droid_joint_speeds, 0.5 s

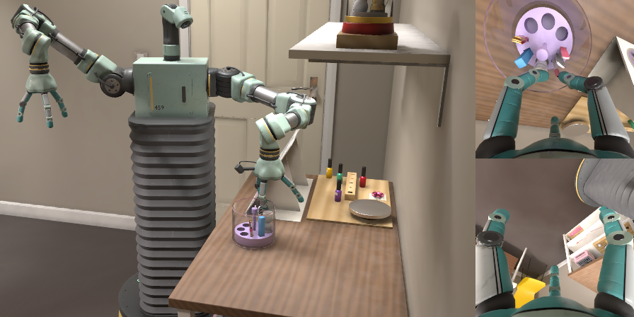R joints -8 129 12 118 -80 88 94, 355 -382 328, 0 0 -100, 0 100 0, 142, tips 0 -82 147, 71 41 147, -71 41 147. L joints 79 47 -79 80 -134 114 -151, 551 343 115, -5 0 -100, -81 -58 4, 76, tips 0 16 147, 17 -10 146, -89 -51 135. Torso joints 374. Base. Camera 1986 242 730, -95 1 -31, 0 100 1

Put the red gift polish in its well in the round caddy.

[0.00, 0.00, 0.00, 0.00, 0.00, 0.00, 0.00, 0.00, 0.000, 0.000, 0.000, 0.000, 0.000, 0.000, 0.000, 0.000, 0.000, 0.15, 0.11, -0.06, 0.00, 0.04, 0.10, -0.16, 0.47, 0.000, 0.000, 0.000, 0.000, 0.000, 0.000, 0.000, 0.000, 0.000, 0.000, 0.000, 0.000, 0.000]
